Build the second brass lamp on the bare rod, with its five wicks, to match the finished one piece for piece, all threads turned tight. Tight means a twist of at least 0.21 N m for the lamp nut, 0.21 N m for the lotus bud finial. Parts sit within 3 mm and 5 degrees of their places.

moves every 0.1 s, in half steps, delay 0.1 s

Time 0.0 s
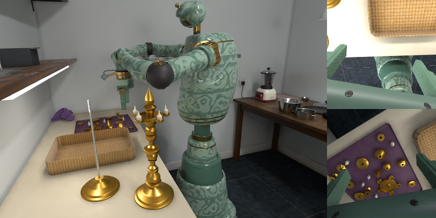C517 R442563570500600500505500400110e473498635 L454563477500600500495500600110e498521421

hold
L517494494500496500500
L539484483500488500500
R502498499 L562474472500478500500
L579468461500472500500
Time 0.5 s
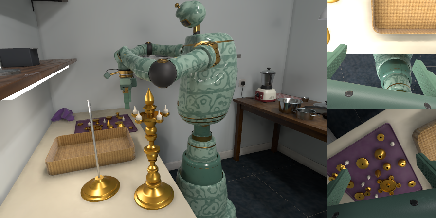C517 R441563570500600500505500400110e473498634 L461560474499600500486500599110e503518416

L587466454500470500500
L587468448499470498500
L585470442499468498500
L582472439499468498500
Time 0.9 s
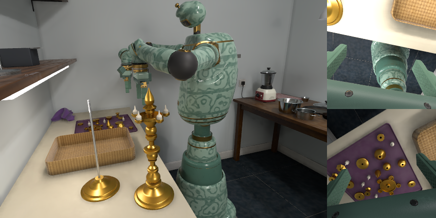C517 R441563570500600500505500400110e473498634 L479553463499600500464500593110e521510406

L580474433501466497500
L576478430501466497500
L565482435499470498500
L548488447499476498500
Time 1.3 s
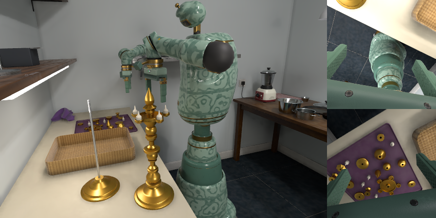C517 R442563570500600500505500400110e473498634 L496548448499600500442499581110e547506400

L528492468499486498500
L512496487
hold
hold
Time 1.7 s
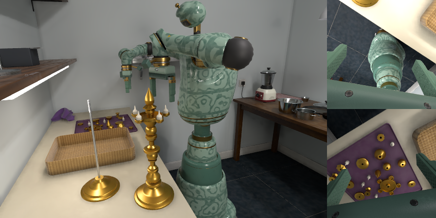C517 R442563570500600500505500400110e473498634 L498548445500600500439500579110e554505401

hold
B500500503
B500500511
B501501523
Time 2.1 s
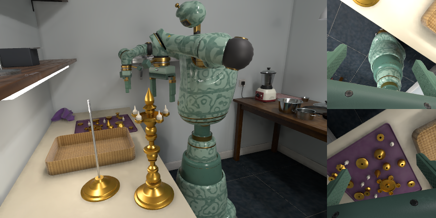C517 R441563568500600500506500400110e472498633 L499548445500600500438500578110e556505401

L501500497 B501501534
B501502544
B502502554
B502502563
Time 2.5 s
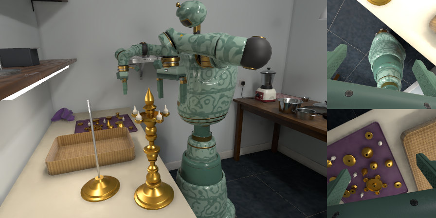C517 R438563553500600500519500402110e460498621 L511548437500600500428500570110e573505401

B502502570
B502503575
B502503579
B503503580
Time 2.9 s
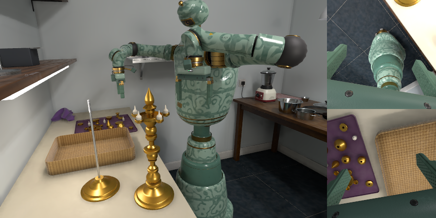C517 R437563526500600500540500408110e444498597 L534548428500600500415500553110e602505406

B503503581
B502503579
B502502575
B502502570
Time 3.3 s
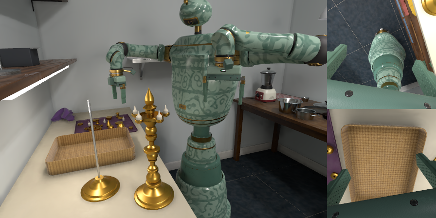C517 R443563497500600500560500420110e433498568 L559548425500600500405500531110e630505419

B502502563
B502502555
B501502545
B501502535
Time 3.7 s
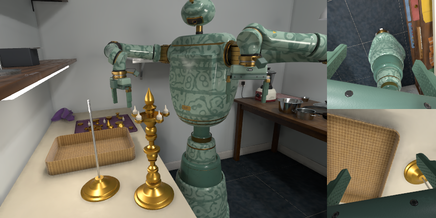C517 R451563478500600500572500431110e429498546 L577548426500600500401500515110e649505432

B501501523
B500500511
hold
hold
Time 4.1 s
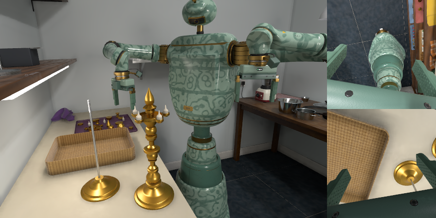C517 R453563473500600500575500434110e429498541 L582548427500600500401500511110e653505436

hold
hold
R500502500 L500502500
R500514500e499504496 L500514500e501502504
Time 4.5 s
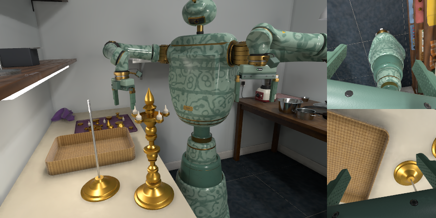C517 R453563473500600500575500434110e429498541 L582548427500600500401500511110e653505436

R500532500e496516495 L500530500e502504506
R500546500e496530495 L500544500e504502509
R500548500e494534496 L500548500e502492512
R499542503e494532496 L491510482488502513500e508426548
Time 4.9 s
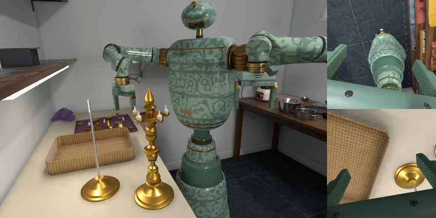C517 R453572473500600500575500434110e428504540 L582557426500600500401500511110e653505437

R501534502e494530496 L488510485491502510500e475342569
R501522504e495526498 L502540510506500493500e437352543
Re497510499 L506540515511498489500e449430513
Le487484505
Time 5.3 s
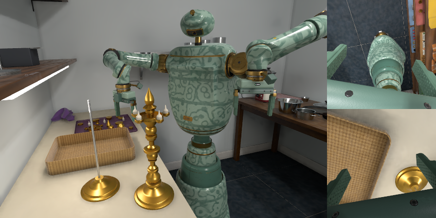C517 R453577473500600500575500434110e427509540 L581562426501600500401501511110e646481446

hold
R505498502 L505500502501500502500
hold
hold
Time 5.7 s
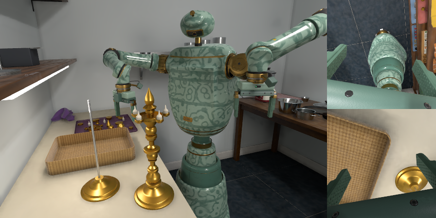C517 R453577473500600500575500434110e427508539 L582562426500600501401500511110e646481446

R501504502499502498500
R504508505497506493500
R505516509494512483500
R506526511491520476500e484530542
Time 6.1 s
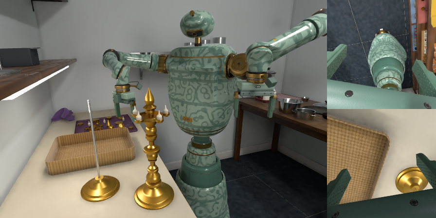C517 R454579474506600497572494431110e426511542 L582562426500600501401500511110e646481446

R505532513489528470500e483536551
R506532515485536465500e484544564
R505534519483544460500e484550583
R500530523482554453500e490550598
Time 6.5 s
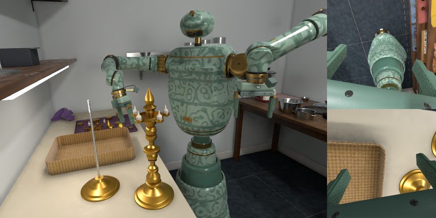C517 R455586477528595483548471417110e422520555 L582562426500600501401500511110e646481446

R491528527481564450500e499554610
R477522530483572449500e509546619
R462518540485582448500e520534625
R445516553487590449500
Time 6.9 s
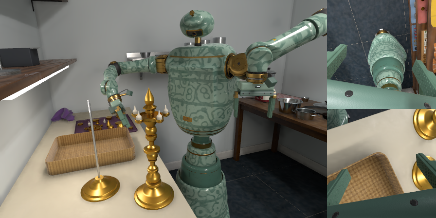C517 R449592485542574448477453415110e424529579 L582563426500600501401500511110e646481446

R426514569490598452500
R411512587494602455500
R404512607494604457500
R400510626498604460500
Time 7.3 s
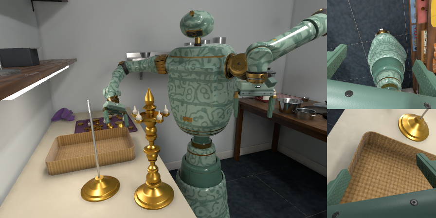C517 R433594502519562424419466453110e435527607 L582562426500600501401500511110e646481446

R402508646500606466500
R412504662503604469500
R429498673504600471500
R445494677503596473500
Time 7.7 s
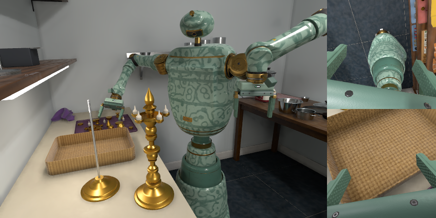C517 R414595536474563427404489524110e452512625 L582562426500600501401500511110e646481446

R463488674502592478500
R478482667504586481500
R491476655503578486500e558418501
R499472637503570492500e551426493
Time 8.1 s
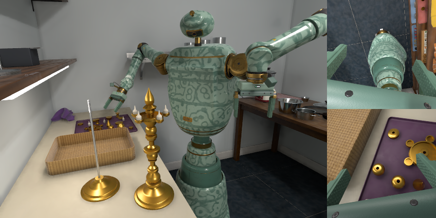C517 R409591572445570455437500578110e467494629 L582562426500600501401500511110e646481446

R504470616503560497500e541438491
R508472595502548499500e534450487
R509476574500538500500e525462488
R507484551500526500500e517474489
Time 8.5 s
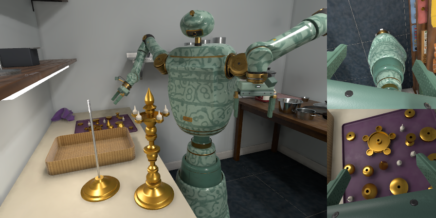C517 R410585593433571479470501595110e476483627 L582562426500600501401500511110e646481446

R504490526501514502500
R502496510
hold
hold
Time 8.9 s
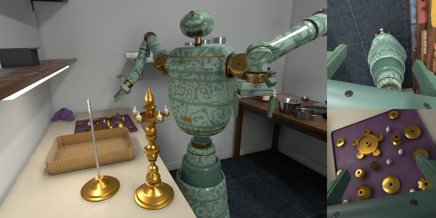C517 R410583597431570483476500597110e477481626 L582562426500600501401500511110e646481446

hold
hold
hold
R499500498
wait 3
R502520499500500500461
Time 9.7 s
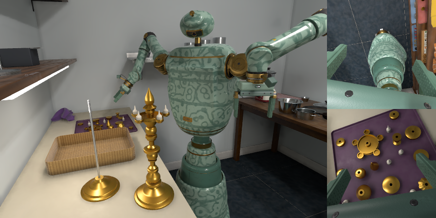C517 R410583596431570483476500597110e477481626 L582562426500600501401500511110e646481446

R503546501
R501568502
R499578503499502498500
R500568500
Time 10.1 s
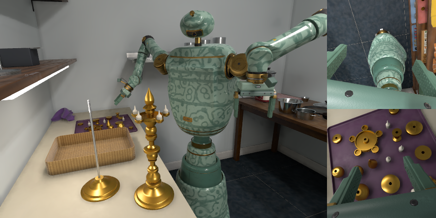C517 R410596597431571483476501597071e470492629 L582562426500600501401500511110e646481446

R502550499
R502524499
R501508502
R501500502502500499500
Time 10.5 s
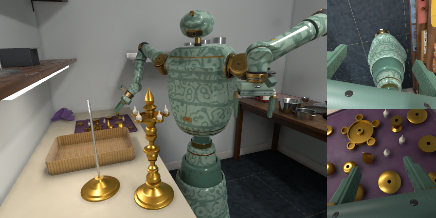C517 R410603597431571483477501597071e466498630 L582562426500600501401500511110e646481446

hold
hold
R506522500
R509546501
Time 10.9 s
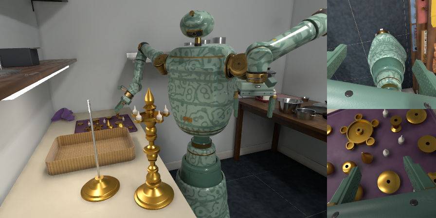C517 R411603597432571484477500597071e465499630 L582562426500600501401500511110e646481446

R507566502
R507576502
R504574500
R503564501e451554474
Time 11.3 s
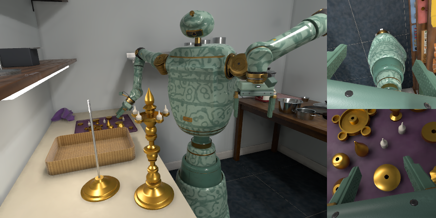C517 R412620597432571483476500597071e456512627 L582562426500600501401500511110e646481446

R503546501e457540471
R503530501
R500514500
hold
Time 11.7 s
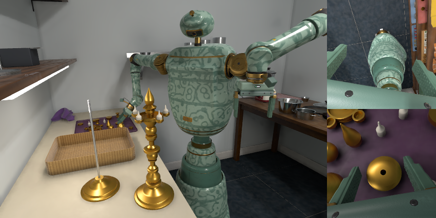C517 R412627597432571483476500597071e450518623 L582562426500600501401500511110e646481446

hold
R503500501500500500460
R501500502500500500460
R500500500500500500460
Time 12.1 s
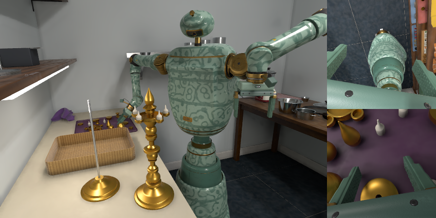C517 R412627597432571483476500597044e449518623 L582562426500600501401500511110e646481446

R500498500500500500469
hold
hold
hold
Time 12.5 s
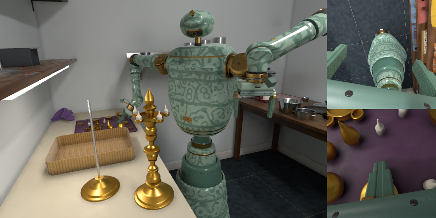C517 R412627597432571483476500597000e450518623 L582562426500600501401500511110e646481446

hold
R502480499500498500540
R506462500500496500540
R516452498500490500540
R525454497500482500537
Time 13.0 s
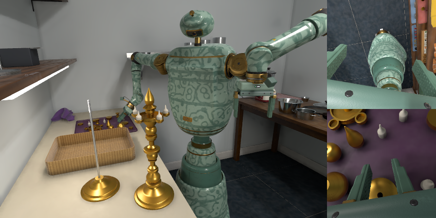C517 R414621596432571481473500596043e454512626 L582562426500600501401500511110e646481446

R533464496500476500500
R536476495498472501500
R533486498498476501500
R525492497498482501500
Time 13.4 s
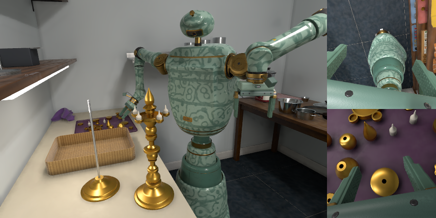C517 R422615596437571469455500589071e459505628 L582562426500600501401500511110e646481446

R515498499500490500500
hold
hold
hold
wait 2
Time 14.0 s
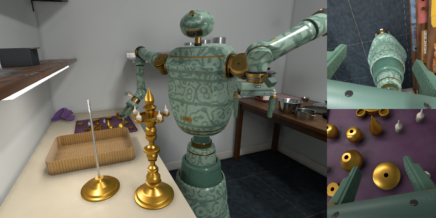C517 R423615596438571467453500588071e459505628 L582562426500600501401500511110e646481446

R498498501
hold
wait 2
R500520500
R500540500
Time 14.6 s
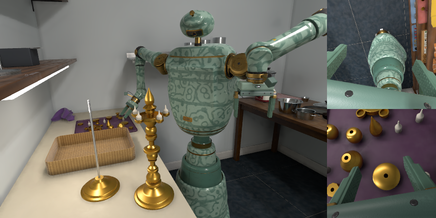C517 R423615596438571467453500588071e458506628 L582562426500600501401500511110e646481446

R497548499e455546477
R500546500e453546471
R503538501e463536476
R500524500500500500500
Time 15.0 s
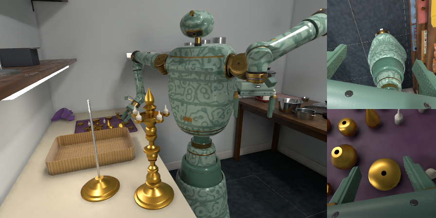C517 R422625596438571466452500588071e450515623 L582562426500600501401500511110e646481446

R500512500
hold
hold
R500500500500500500460
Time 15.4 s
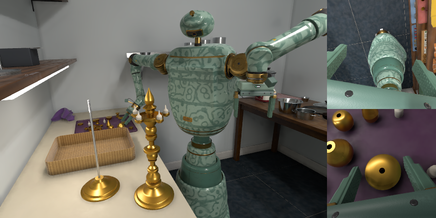C517 R422627596438571466452500588071e449517622 L582562426500600501401500511110e646481446

R500500500500500500460
R500498500500500500460
R500498500500500500490
R500498500500500500460
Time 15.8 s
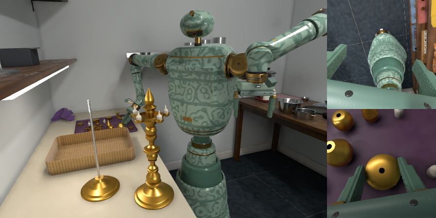C517 R422628596438571466452500588053e449517622 L582562426500600501401500511110e646481446

R503498501500500500490
R503498501500500500490
R500498500500500500490
R500498500
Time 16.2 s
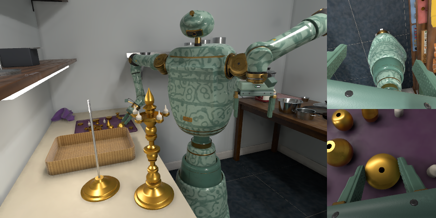C517 R422628596438571466452500588053e448517622 L582562426500600501401500511110e646481446

hold
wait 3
R503498501
hold
hold
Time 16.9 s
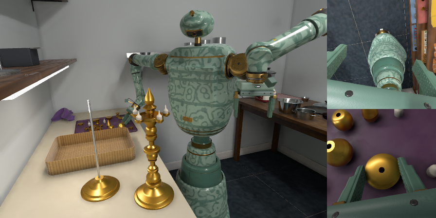C517 R423627596438571466452500588053e449517622 L582562426500600501401500511110e646481446

hold
R500472496e508474503
R498446488e518450508
R492432462500504500500
R487432432499506503500
